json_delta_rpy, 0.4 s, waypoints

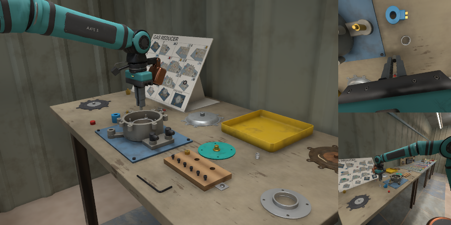R 807 57 53, 0 0 -100, 6 100 0, 11. Base. Camera 194 -791 383, 62 70 -34, 74 -67 -5

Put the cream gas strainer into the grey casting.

{"arm": {"position": {"x": -151.8, "y": -74.7, "z": 49.5}, "rotation": {"roll": 0.3, "pitch": -0.1, "yaw": -3.9}, "grip": 0.08}, "base": {"forward": 0.0, "left": 0.2, "turn_left": 0.0}}
